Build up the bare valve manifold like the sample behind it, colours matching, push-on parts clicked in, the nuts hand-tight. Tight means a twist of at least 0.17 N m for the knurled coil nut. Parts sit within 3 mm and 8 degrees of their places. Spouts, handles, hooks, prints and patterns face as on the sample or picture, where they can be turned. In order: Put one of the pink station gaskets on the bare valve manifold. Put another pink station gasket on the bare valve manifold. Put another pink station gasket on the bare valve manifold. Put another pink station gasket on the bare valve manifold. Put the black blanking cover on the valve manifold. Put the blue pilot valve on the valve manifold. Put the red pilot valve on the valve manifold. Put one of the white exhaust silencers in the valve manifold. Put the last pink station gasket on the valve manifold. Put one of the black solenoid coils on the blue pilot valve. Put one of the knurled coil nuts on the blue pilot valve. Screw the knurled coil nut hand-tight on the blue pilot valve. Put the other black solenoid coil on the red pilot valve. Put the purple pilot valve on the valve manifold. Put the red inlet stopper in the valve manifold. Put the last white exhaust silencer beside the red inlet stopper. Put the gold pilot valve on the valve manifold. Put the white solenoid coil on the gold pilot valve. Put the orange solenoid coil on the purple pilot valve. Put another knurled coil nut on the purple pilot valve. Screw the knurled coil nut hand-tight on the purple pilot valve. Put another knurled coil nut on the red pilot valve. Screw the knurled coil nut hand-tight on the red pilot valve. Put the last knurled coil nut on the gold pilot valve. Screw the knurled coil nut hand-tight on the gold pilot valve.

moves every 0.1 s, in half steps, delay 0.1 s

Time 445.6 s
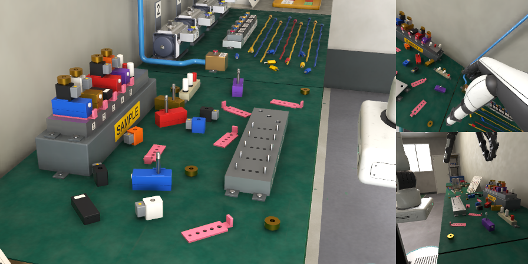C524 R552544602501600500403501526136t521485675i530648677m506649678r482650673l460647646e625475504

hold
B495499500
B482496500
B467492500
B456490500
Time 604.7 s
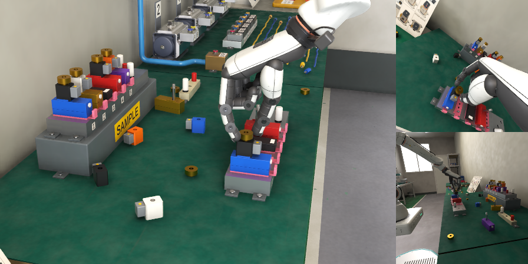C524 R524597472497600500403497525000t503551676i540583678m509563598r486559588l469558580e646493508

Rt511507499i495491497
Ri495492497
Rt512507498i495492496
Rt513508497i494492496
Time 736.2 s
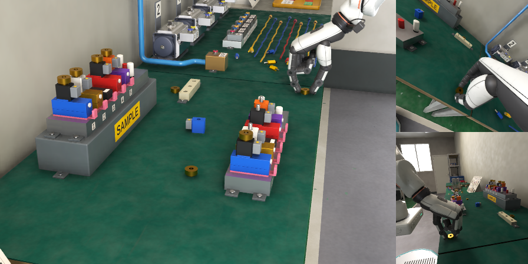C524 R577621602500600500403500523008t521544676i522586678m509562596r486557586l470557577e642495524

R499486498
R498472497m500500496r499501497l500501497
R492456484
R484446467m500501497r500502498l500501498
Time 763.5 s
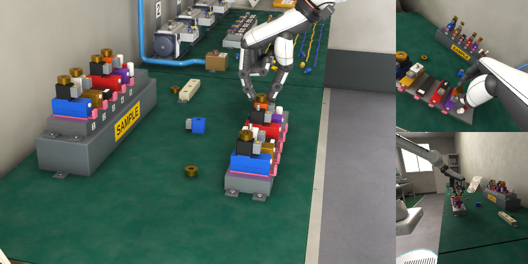C524 R536597522498600498403499524008t516546677i527586678m509563598r486559588l469558579e665495506

Rt505500500i497500500
Rt503498500i499503500
Rt502496499i500504499
Rt499497499i502503499
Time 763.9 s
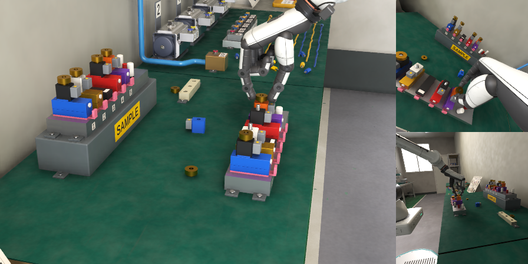C524 R536597522498600498403499524011t521543677i522588679m509563598r486559588l469558579e665495506

Rt492499500i508501500
Rt485504500i514497500
Rt483508500i515493500
Rt489509500i510491500
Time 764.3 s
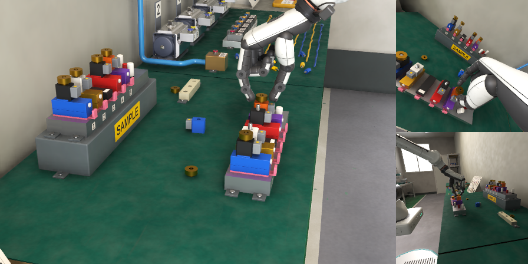C524 R536597522498600498403499524012t511543677i533589678m509563598r486559588l469558579e665495506

Rt499510499i502490499
Rt507513498i495488497
Rt510513498i493487496
Rt511508499i494491497
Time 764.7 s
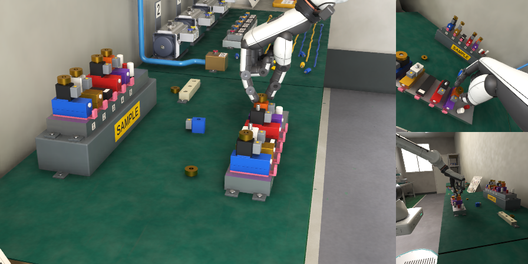C524 R536597522498600498403499524000t505552676i538580678m509563598r486559588l469558579e665495506

Rt512508499
Rt513508499i495491497
Rt513509497i494491496
Rt514510497i493491496
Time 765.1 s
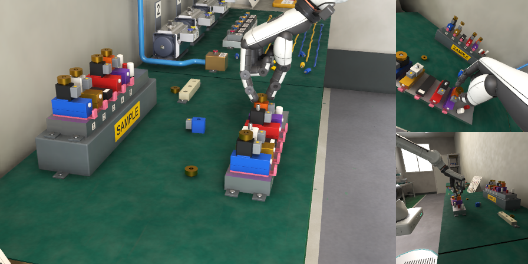C524 R536597522498600498403499524002t508549677i535582678m509563598r486559588l469558579e665495506

Rt514511496i492490495
Rt513513496
Rt511514495i495487495
Ri498487496
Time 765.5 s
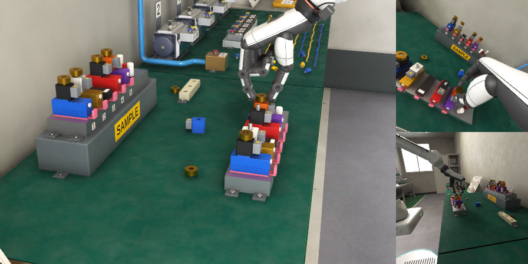C524 R536597522498600498403499524008t518546677i526586678m509563598r486559588l469558579e665495506

Rt502499499i497501500
Rt500495500i499504500
Rt498495500i500505500
Rt494497500i506503500
